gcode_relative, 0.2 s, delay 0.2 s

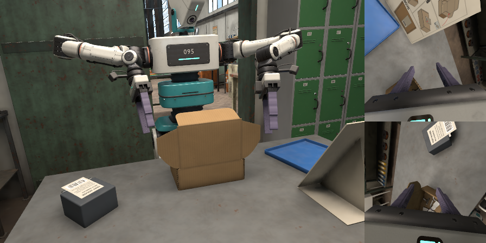R 466 -240 215, 50 9 -86, -85 -16 -51, 74. L 601 146 200, 44 -17 -88, 82 -32 47, 74. Base. Camera 1277 -293 460, -94 20 -28, 23 97 -6

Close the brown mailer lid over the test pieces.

T1 G91 G1 X45.0 Y8.6 Z-5.7 A-0.2 B1.0 C3.1 S74.0
